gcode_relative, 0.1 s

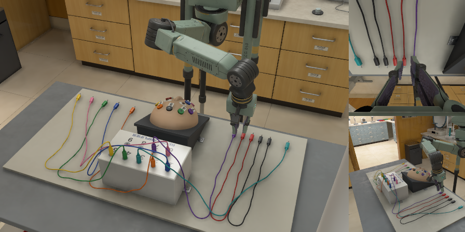R 662 244 73, -22 1 -97, -1 -100 -1, 18. Base. Camera 1649 409 896, -73 -30 -62, -37 93 -2

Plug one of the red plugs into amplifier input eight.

G91 G1 X-1.5 Y2.4 Z-4.6
